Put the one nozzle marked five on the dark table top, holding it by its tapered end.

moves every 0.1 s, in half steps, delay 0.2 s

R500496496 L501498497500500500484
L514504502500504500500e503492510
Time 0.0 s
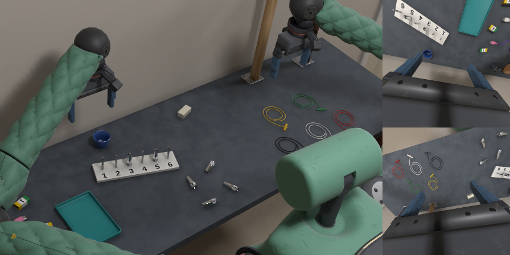C542 R598769618500600500420500439110e710770625 L462786574500600500420500439110e416784469

Re493502504 L538514508500508500472e502468508
R501498497 L564526515500512500500e506446512
L582538521500512500485e512434519
R499494498 L589538525502512499500e519422529
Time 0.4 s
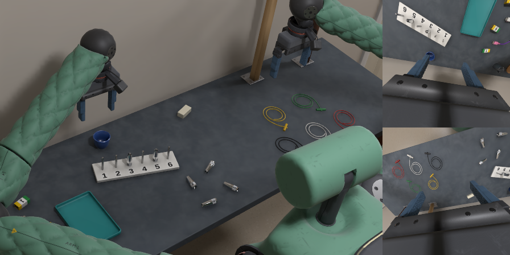C542 R598769617500600500420500439110e711770625 L470790576500600499417499444079e417777470

L590548522502512499484e521452541
L588548523502512499500e523488558
L588556523502514499485e523514567
L585560522502514499500
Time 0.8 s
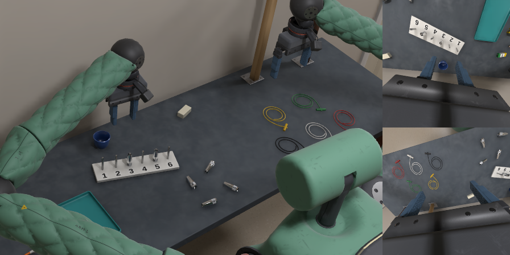C542 R598768618500600500420500439110e710770625 L488799582499600500413499451047e421766478

R499496498 L580564520501512497500
L566568516499512498500
L548564511500512500500
L531556504502512499500
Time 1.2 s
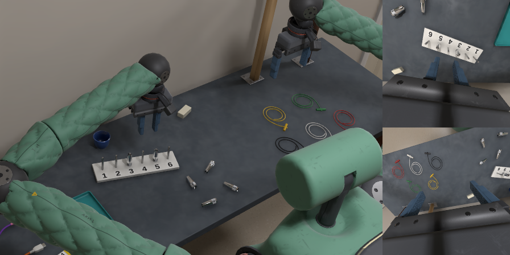C542 R598769618500600500420500439110e710770625 L504813587500600500409500459032e425772490

L513540500502512499500
L504524498502510499500
hold
L501500497
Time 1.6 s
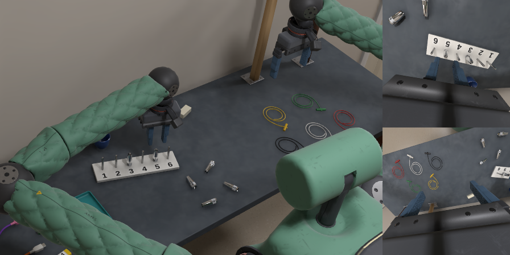C542 R598769618500600500420500439110e710770625 L509823588500600500406500467032e426777493

hold
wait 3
L498494496
hold
L500494496
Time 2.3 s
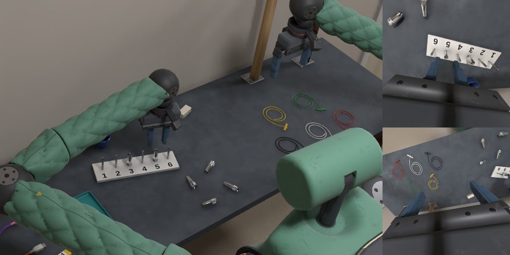C542 R598769618500600500420500439110e710770625 L509823588500600500405500468032e426778493

hold
hold
L499520498
L499540498e505520509
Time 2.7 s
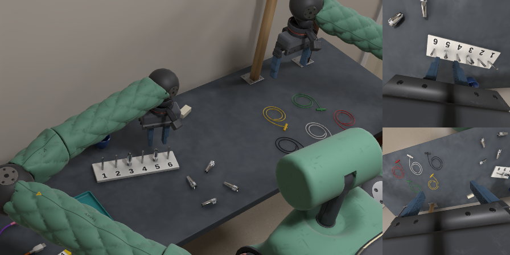C542 R598769618500600500420500439110e710770625 L509822588500600500405500468032e426777493

L499546498
L499534498500500500500
L501522497
L501512497
